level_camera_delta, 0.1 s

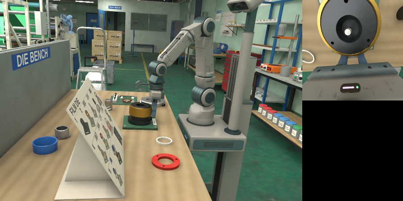R 36 409 1192, -3 100 0, -7 0 100, 28. Base. Camera 471, 2 28 96, 100 -6 0

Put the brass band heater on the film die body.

R501515501500501499472 B500500500
